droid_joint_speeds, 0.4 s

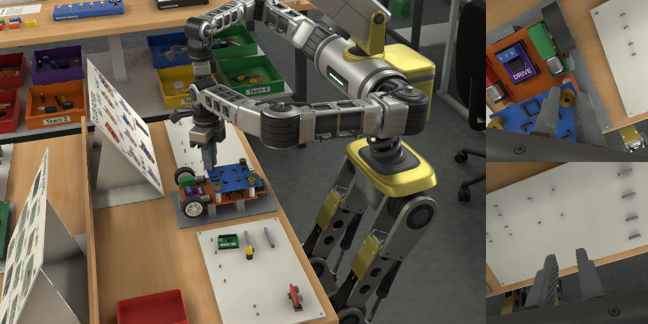R joints 125 74 -118 114 -79 92 49, 378 -342 151, 0 0 -100, -19 -98 0, 23. L joints 94 1 -95 76 -85 86 31, 442 -65 91, 0 0 -100, -69 -73 0, 18. Torso joints 400. Base. Camera 769 1293 948, -25 -81 -53, -95 32 -5

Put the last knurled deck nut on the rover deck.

[0.00, 0.00, 0.00, 0.00, 0.00, 0.00, 0.00, 0.79, -0.04, 0.00, 0.05, 0.00, -0.04, 0.04, -2.03, 1.00, 0.000, 0.000, 0.000, 0.000]
